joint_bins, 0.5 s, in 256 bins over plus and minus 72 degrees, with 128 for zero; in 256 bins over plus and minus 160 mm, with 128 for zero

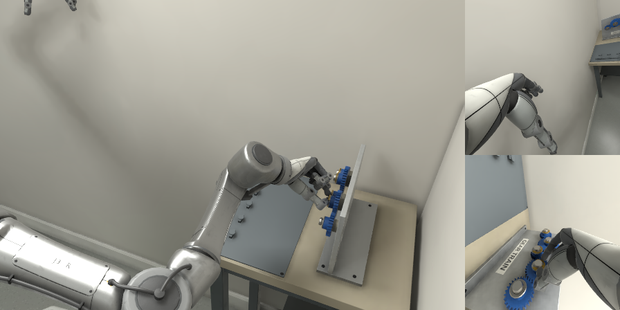R joints 51 56 -49 95 20 -59 0, 813 -380 144, 51 -64 -58, 78 63 -1, 9, tips 17 33 122, 18 69 124, 7 48 69, -11 46 61. L joints 34 99 28 128 110 -106 52, 396 404 451, 0 0 -100, -100 0 0, 104, tips 9 10 133, 25 -112 135, 6 -113 135, -11 -113 131. Torso joints 680. Base. Camera 280 -862 758, 40 71 -58, 87 -49 0

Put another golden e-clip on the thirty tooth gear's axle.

128 128 128 128 128 128 128 27 129 122 130 126 134 130 128 128 128 128 128 128 128 128 128 128 128 128 128 255 128 128 128 128 128 128 128 128 128 128 128 128 128 128 128 128
